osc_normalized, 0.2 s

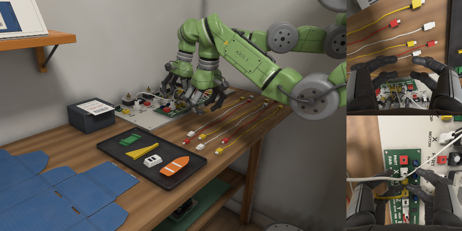R 596 98 60, 11 18 -98, 99 -2 11, 49, tips 19 -31 146, 18 33 146, -18 10 141, -18 -7 141. L 405 179 88, 11 -12 -99, 34 94 -7, 27, tips 18 22 130, 18 -21 131, -18 -21 131, -18 21 131. Base. Camera -28 831 416, 60 -69 -41, -75 -66 1

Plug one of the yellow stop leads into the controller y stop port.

[0.007, -0.001, 0.026, 0.000, 0.000, 0.000, 0.23, 0.000, 0.000, 0.000, 0.000, 0.000, 0.000, 0.000, 0.000, 0.000, 0.000, 0.000, 0.000, 0.004, 0.001, -0.002, 0.000, 0.000, 0.000, 0.58, 0.000, 0.000, 0.000, 0.000, 0.000, 0.000, 0.000, 0.000, 0.000, 0.000, 0.000, 0.000, 0.000, 0.000, 0.000]
